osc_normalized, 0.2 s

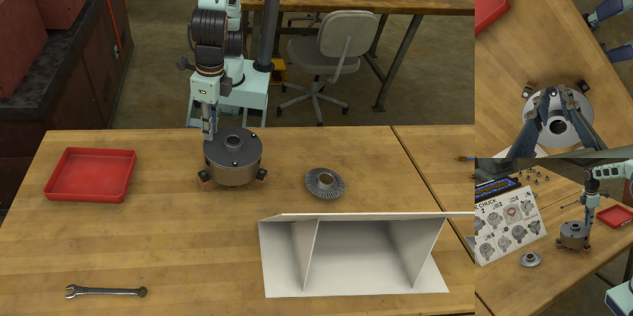R 450 33 1006, 0 0 -100, -99 15 0, 20. Base. Camera 1079 175 1583, -68 -7 -73, -16 99 6

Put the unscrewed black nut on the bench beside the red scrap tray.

[0.002, 0.002, -0.001, 0.001, 0.000, -0.620, 0.70, 0.000, 0.000, 0.000]
